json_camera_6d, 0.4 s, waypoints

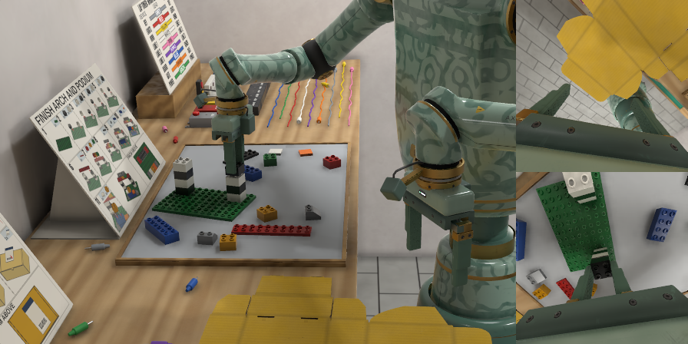R -49 -16 1751, 4 92 38, 39 -36 84, 31. L 256 124 1172, 5 93 37, -35 -33 88, 110. Base. Camera 736, -6 -93 -37
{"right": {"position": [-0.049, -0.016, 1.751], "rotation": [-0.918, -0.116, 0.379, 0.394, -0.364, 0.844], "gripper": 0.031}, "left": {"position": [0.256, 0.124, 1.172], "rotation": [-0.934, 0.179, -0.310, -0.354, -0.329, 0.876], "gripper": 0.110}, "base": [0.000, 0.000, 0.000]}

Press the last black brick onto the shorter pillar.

{"right": {"position": [-0.049, -0.007, 1.755], "rotation": [-0.919, -0.115, 0.378, 0.392, -0.364, 0.845], "gripper": 0.000}, "left": {"position": [0.256, 0.124, 1.172], "rotation": [-0.934, 0.179, -0.310, -0.354, -0.329, 0.876], "gripper": 0.110}, "base": [0.000, 0.000, 0.000]}
